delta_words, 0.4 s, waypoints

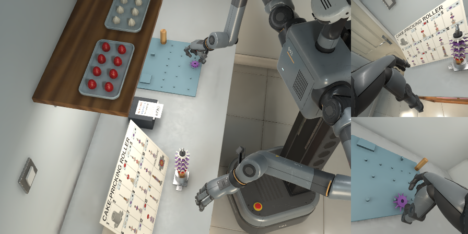R 115 1590 1414, -1 100 0, -74 -1 67, 25, tips 17 18 107, 26 74 109, 6 44 75, -13 40 67. L 151 1388 600, -1 100 -1, 96 1 28, 96, tips 17 13 122, 29 -106 123, 6 -107 125, -18 -107 121. Base. Camera 2437, 1 83 56, 100 -1 0

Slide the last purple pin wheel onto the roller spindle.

R left 2 down 6 near 1 ccw 13t500500500i500500500m500500500r500500499 L right 0 B500500500
